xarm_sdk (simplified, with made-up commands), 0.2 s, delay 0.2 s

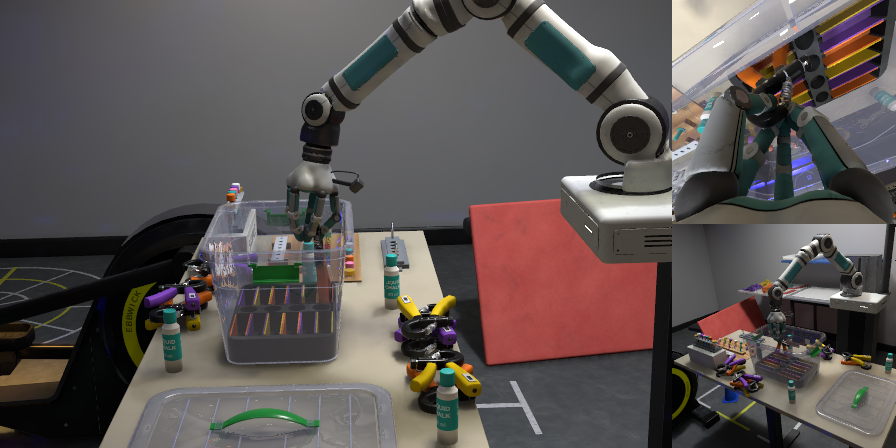R 664 -183 181, 18 10 -98, 97 16 20, 15, tips 0 -26 146, 8 -4 148, 6 8 148, -6 8 148, -4 -4 150. Base. Camera 569 1751 718, 2 -97 -26, -100 -1 -3
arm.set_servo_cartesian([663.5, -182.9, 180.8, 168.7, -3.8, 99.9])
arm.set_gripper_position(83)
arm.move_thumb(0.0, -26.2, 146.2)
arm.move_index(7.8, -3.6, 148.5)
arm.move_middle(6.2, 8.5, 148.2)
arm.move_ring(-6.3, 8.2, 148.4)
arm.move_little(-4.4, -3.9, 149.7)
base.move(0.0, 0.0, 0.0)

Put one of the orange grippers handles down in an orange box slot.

arm.set_servo_cartesian([663.4, -184.5, 179.4, 171.6, -4.5, 99.7])
arm.set_gripper_position(92)
arm.move_thumb(0.0, -27.5, 146.3)
arm.move_index(9.1, -3.7, 147.8)
arm.move_middle(6.3, 9.7, 148.3)
arm.move_ring(-6.3, 8.3, 148.4)
arm.move_little(-6.3, -4.1, 147.9)
base.move(-0.1, 0.2, 0.0)
